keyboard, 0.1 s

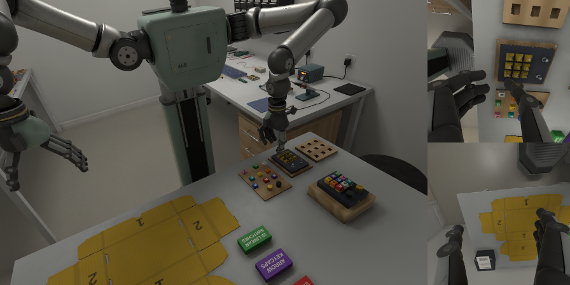R -430 341 428, 0 100 0, 89 0 46, 126, tips 0 -75 145, 23 74 147, 0 74 147, -23 74 147. L 177 539 734, 0 100 -1, 47 -1 -88, 24, tips 0 19 151, 23 -29 135, 0 -22 132, -23 -29 135. Base. Camera 603, -6 56 82, 99 10 0

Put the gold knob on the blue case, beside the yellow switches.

L> z102 thumb 0 7 -3 middle 0 -11 -1
